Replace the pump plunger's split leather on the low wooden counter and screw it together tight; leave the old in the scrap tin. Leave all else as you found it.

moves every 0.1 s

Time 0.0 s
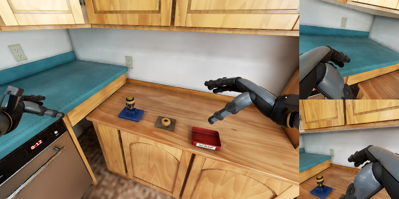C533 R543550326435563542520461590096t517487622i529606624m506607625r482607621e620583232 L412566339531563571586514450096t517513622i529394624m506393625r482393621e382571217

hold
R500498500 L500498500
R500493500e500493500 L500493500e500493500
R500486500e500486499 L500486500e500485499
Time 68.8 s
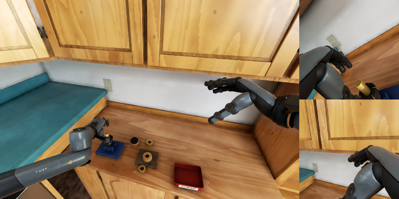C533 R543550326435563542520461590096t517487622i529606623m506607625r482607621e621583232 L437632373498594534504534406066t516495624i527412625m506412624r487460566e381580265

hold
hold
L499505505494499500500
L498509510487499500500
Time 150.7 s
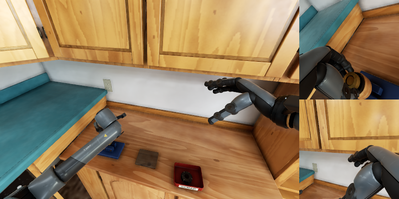C533 R543550326435563542520461590096t517487622i529606623m506607625r482607621e620583232 L437642377501600500569499428033t516478624i526429625m506428625r487460566e410611283

L500499500500476501500t502494498i500502499m500502499r500499499
L500499499500490501500t502490498i500503499m500504499r500500497
Lt501494499i500502500m500502500
Li500503500r500500497
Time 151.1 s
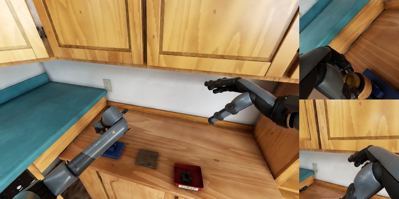C533 R543550326435563542520461590096t517487622i529606623m506607625r482607621e620583232 L437641377500600500587500451031t517477623i526429625m506429624r487460564e416612286

Lt501493499i500504500m500502500r500500497
L499500500500507500500t501492498i500505499m500503499r500500497
L499499500500519500500t501490498r500500497
L499499500500533500500r500500497
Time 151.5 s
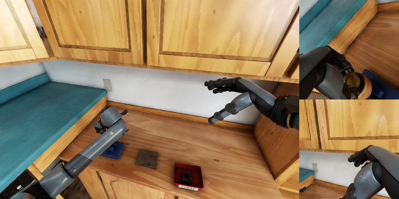C533 R543550326435563542520461590096t517487622i529606623m506607625r482607621e620583232 L437641377500600500580500440031t517477623i526429625m506430624r487460560e412611284

L500500500500545500500t500489498i500506499m500504499e462483477
L500500500500551500500r500499498
L500500500500553500500
L501500500500553499500
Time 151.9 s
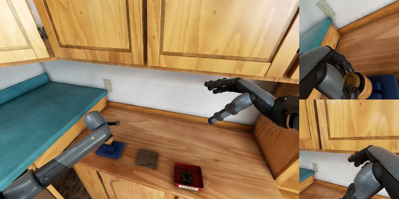C533 R543550326435563542520461590096t517487622i529606623m506607625r482607621e620583232 L437642378499600500530500405030t517477623i526430625m506430624r487459558e397603275

L501500500500553499500r500499499
L501501500500552499500
L500501500499549499500
L500501500499548500500e496476520
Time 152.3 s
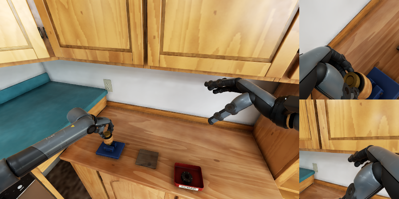C533 R543550326435563542520461590096t517487622i529606623m506607625r482607621e620583232 L437641378500600500446499416030t517477623i526430625m506430624r487458557e388588277

L501501500500548500500
L500500500500548499500
L500500500499550500500
L501500500499550500500t500493499i500503499m500502500r500499500
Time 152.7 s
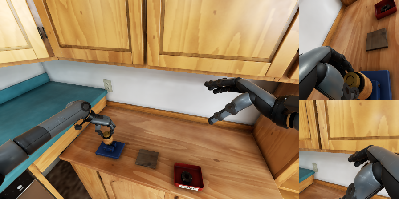C533 R543550326435563542520461590096t517487622i529606623m506607625r482607621e620583232 L437641378500600500407500464030t517477624i526430625m506430624r487458557e393585289

L501500500499542500500t500499500i500501500m500501500r500499500
L501499500499530500500t500501500i500499500m500499500r500501500
L501499500499516500500t499501500i500499500m500498500r500501500
Lt499502500i500498500m500497500
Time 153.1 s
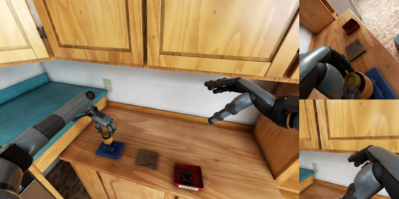C533 R543550326435563542520461590096t517487622i529606623m506607625r482607621e620583232 L437641378501600500402501518034t518479624i526429625m506430624r487458557e401585299

Lt499502500i500497500m500497500
L501500499500500501500
hold
hold
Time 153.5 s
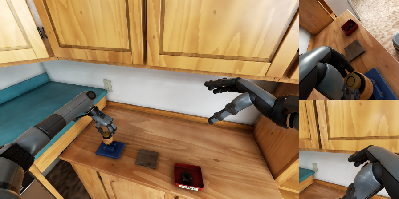C533 R543550326435563542520461590096t517487622i529606623m506607625r482607621e620583232 L438641378500600500402500519038t517481624i526426625m506427624r487458557e401585300

L500501500500489500500
L500501499500476500500m500501500
L499500499500464500500
L499500499500456500500
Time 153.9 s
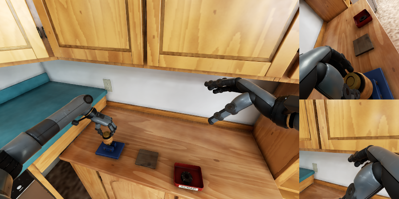C533 R543550326435563542520461590096t517487622i529606623m506607625r482607621e620583232 L437641378499600500401499486038t517481624i526426625m506427624r487458557e395586292

L500500499500452500500m500499500r500500502
L501500499501452500500r500501505
L501500500501453499500r500501505
L501500500501453499500r500501505e495510478
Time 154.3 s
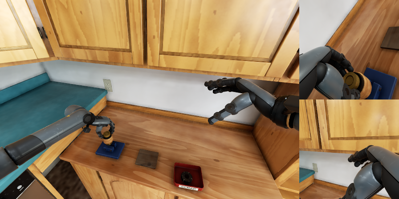C533 R543550326435563542520461590096t517487622i529606623m506607625r482607621e620583232 L437641378499600499428499431039t517481624i526426625m506426624r487459560e387584279

L501500500501453500500r500500504
L501500500501452500500m500499501r500500504
L500500501501451501500
L499500501501451501500t500497500i500503500m500501501r500500502
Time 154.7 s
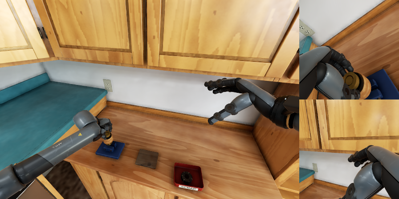C533 R543551326435563542520461590096t517487622i529606623m506607625r482607621e620583232 L437642377501600499500499400039t517481624i526426625m506425625r487460566e391596275

L499499501500451501500t500494500i499506500m500505500
L499500500500452501500m500506500
L500500500500459501500t500495500m500506500
L500500499500469501500t501494499i500504499m500503499
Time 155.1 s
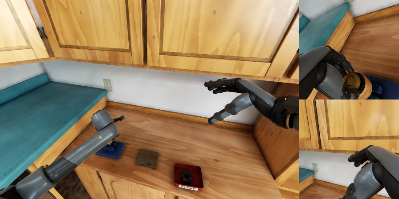C533 R543551326435563542520461590096t517487622i529606623m506607625r482607621e620583232 L437642377501600501563500422033t516478624i526429625m506429626r487460567e404607281

L500500499499482501500t503480495i499510497m500509496r500500498
Lt504468489i499516495m500515493r500500497
Lt505465487i499518495m500518493
Lt505465487i498519495m500519493r500500497
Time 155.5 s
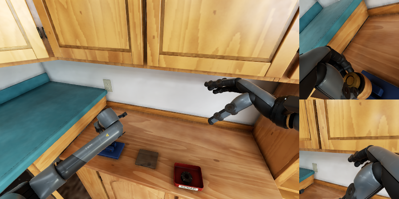C533 R543551326435563542520461590096t517487622i529606623m506607625r482607621e620583232 L437642377500600500574500433030t516476624i526430625m506428625r487459564e409609283

L499500499500501500500m500520492r500500497
L499500500500507500500e491495497
L499501500500514500500r500500497
L499501500500518500500
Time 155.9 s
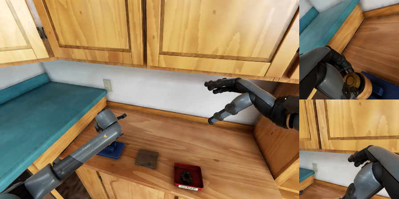C533 R543551326435563542520461590096t517487622i529606623m506607625r482607621e620583232 L437642377499600500569501428030t516476624i526431625m506429625r487459561e405607282

L500501500499520499500
L500501500499520499500m500519492r500499498
L500501500500520500500
L500501500500520500500
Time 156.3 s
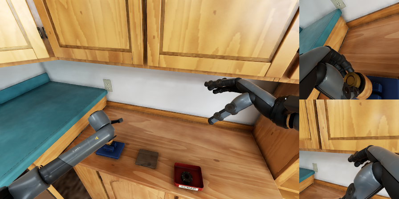C533 R543550326435563542520461590096t517487622i529606623m506607625r482607621e620583232 L437642377500600500546500411030t517476624i526430625m506429625r487459559e399604278

L500501500499519499500r500499498
L500501500499519499500
L500501500500519499500
L501501500500519500500
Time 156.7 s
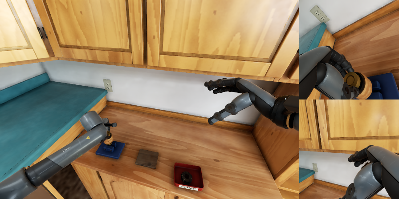C533 R543550326435563542520461590096t517487622i529606623m506607625r482607621e620583232 L437641378500600500515500401030t517476624i526430625m506429625r486458556e394599275

L501501500500519500500e488485498
L501501500499520499500
L501501500499520499500
L501501500499519500500
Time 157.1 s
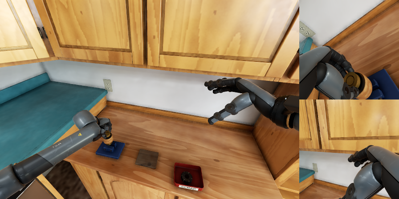C533 R543550326435563542520461590096t517487622i529606623m506607625r482607621e620583232 L437641378500600500486500401030t517476624i526431625m506429625r486458556e389593274

L501501500500519500500
L501502500500519500500
L501501500499519500500
L501501500499519500500
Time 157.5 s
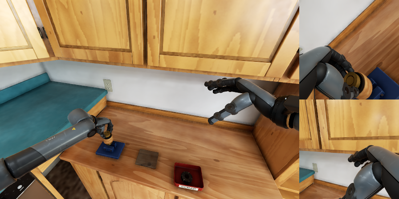C533 R543550326435563542520461590096t517487622i529606623m506607625r482607621e620583232 L437641378500600501459500409030t517476624i526431625m506429625r486458556e387587276

L501501500499519499500
L502501500499520500500
L502501499499519500500
L502501499499515500500
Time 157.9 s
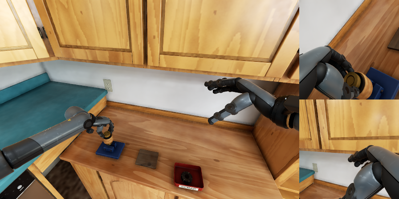C533 R543550326435563542520461590096t517487622i529606623m506607625r482607621e620583232 L437641378500600501435501424030t518476624i526431625m506429625r486458556e386582279

L502501499499510500500
L502501499499508500500
L502501499499507500500
L502501499499507500500
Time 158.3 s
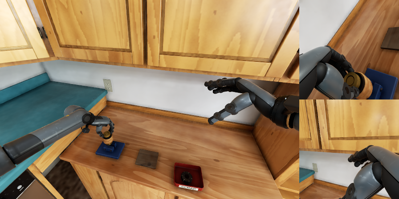C533 R543550326435563542520461590096t517487622i529606623m506607625r482607621e620583232 L437641378500600501426501433030t517476624i526431625m506429625r486458556e387582281

L502501499499507500500
L502501499499511500500
L502501499499517500500
L502501499499520501500
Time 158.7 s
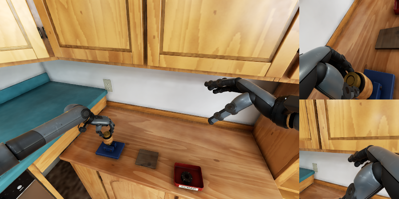C533 R543550326435563542520461590096t517487622i529606623m506607625r482607621e620583232 L437641378501600501418501443030t518476624i526431625m506429625r486458556e388582283

L502501499499519501500
L502501499499515500500
L502501499499510500500
L502501498499508500500t501465486r500499500
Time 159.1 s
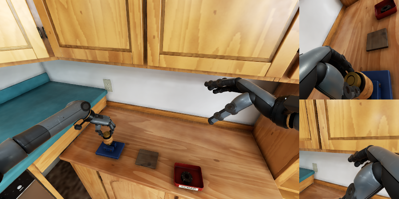C533 R543550326435564542520461590096t517487622i529606623m506607625r482607621e620583232 L437641378500600501406501465030t519476624i526431625m506430625r486458556e391584287

L502501498499508500500
L501500500500500500500
hold
hold
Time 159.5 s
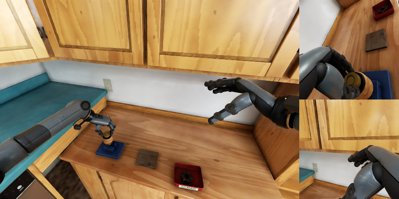C533 R543550326435563542520461590096t517487622i529606623m506607625r482607621e620583232 L437641378501600502406501467030t518476624i526431625m506429625r486457556e391584287

Lt500465487i499518494
hold
hold
L500499500500505500500
L500499500500511500500
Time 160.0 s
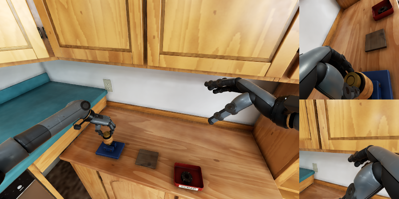C533 R543550326435563542520461590096t517487622i529606623m506607625r482607621e620583232 L437641378501600502405502469030t518476624i526431625m506429625r486457556e392584288

L501499500499511501500
L501499500499507501500
hold
Lt497465486
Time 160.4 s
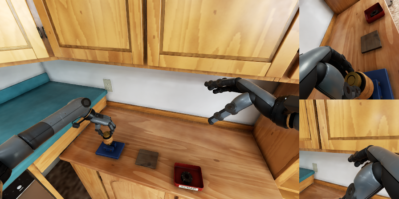C533 R543550326435563542520461590096t517487622i529606623m506607625r482607621e620583232 L437641378501600501402501478030t520477624i526431625m506430625r486457556e393584290

hold
hold
hold
Lt499467488i499517495m500517492
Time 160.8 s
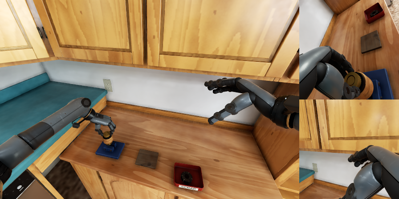C533 R543550326435563542520461590096t517487622i529606623m506607625r482607621e620583232 L437641378501600501402501478030t519477624i526431625m506430625r486457556e393584290

Lt498483496i500508498m500509497
Lt501500500i500499500m500500501
L500498500t500501500m500499500
L500497500t500501500i500499500m500498500
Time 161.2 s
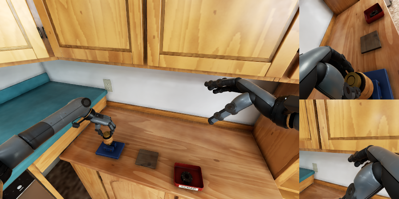C533 R543550326435563542520461590096t517487622i529606623m506607625r482607621e620583232 L437641378501600501402501479032t520478624i526429625m506429626r486457556e393584290

L500491500t500501500i500498500m500497500
L500486500501499500500i500499500m500498500
L500487498503494499500t499507500i501494500m500493500r500501503
L500491496505489498500t498511499i501489499m500489499r500502506
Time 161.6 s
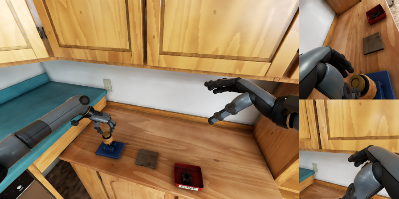C533 R543550326435563542520461590096t517487622i529606623m506607625r482607621e620583232 L437636378501600503403502476038t519481624i526427625m506426625r486457557e391583288

L499490495507486498500t498515499i501485499m500485499r500503506
L500488493508485498500t498516500i502483500m500484499r500502506
L500487491508485498500t499517500i501486501m500483500r500501505
L501486489508485498500t500516500i502484500m500483500e483483472
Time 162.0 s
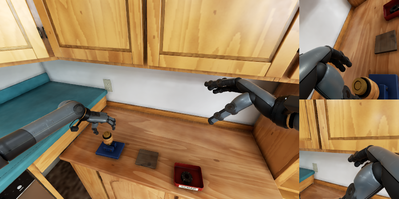C533 R543550326435563542520461590096t517487622i529606623m506607625r482607621e620583232 L437632376502599513410507458072t517497624i528409625m506409625r487460564e384579277

L501484486508485498500t500513498i501488499m500487500e485482472
L502482484507486498500i501492498
L502480482507486497500
L502479482508486498500
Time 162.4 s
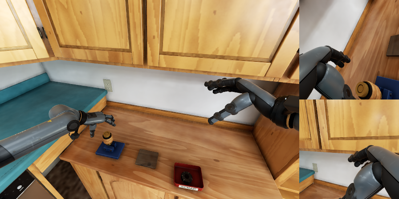C533 R543550326435563542520461590096t517487622i529606623m506607625r482607621e620583232 L437623370500597526423517438096t517512622i529395624m506393625r487460566e378573264

L501480483507487498500
L501484487505489498500
L500491493503493499500
hold
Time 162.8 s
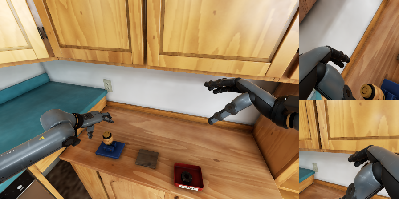C533 R543550326435563542520461590096t517487622i529606623m506607625r482607621e620583232 L438617364498594534434524429096t517513622i529394623m506393625r487460566e378579254

hold
hold
hold
hold
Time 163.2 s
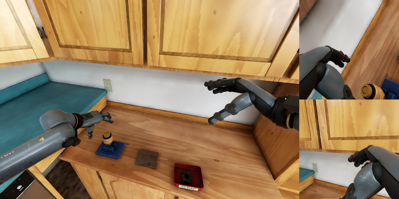C533 R543550326435563542520461590096t517487622i529606623m506607625r482607621e620583232 L438616364497594534434524429096t517513622i529394623m506393625r487460566e378579253

hold
hold
hold
hold
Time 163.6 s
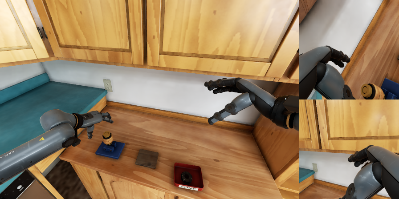C533 R543550326435563542520461590096t517487622i529606623m506607625r482607621e620583232 L438616364497594534434524429096t517513622i529394623m506393625r487460566e378579254

hold
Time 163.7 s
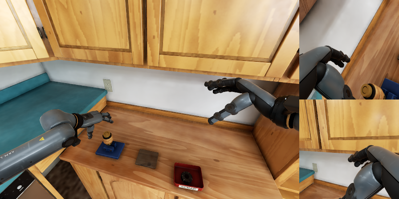C533 R543550326435563542520461590096t517487622i529606623m506607625r482607621e620583232 L438617364497594534434524429096t517513622i529394623m506393625r487460566e378579254

hold
hold
hold
hold
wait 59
done
